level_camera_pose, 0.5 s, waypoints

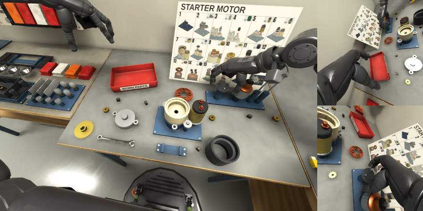R 238 367 325, -2 100 2, -74 -2 68, 68, tips 15 5 124, 23 88 125, 6 88 125, -10 40 66, -21 39 59. L -203 205 363, 1 100 0, -91 0 -42, 94, tips 15 8 124, 23 -101 126, 7 -102 126, -10 -41 66, -22 -39 60. Base. Camera 1269, -2 84 55, 100 2 0
R559592331498600502426498568068t500500500i500500500m500500500r500500500l500500500 L449551341501600500409500458094t500500500i500500500m500500500r500500500l500500500 B500500500

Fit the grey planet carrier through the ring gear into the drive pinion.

R559592331498600502427498568053t500508500i500492500m500491500l501500499
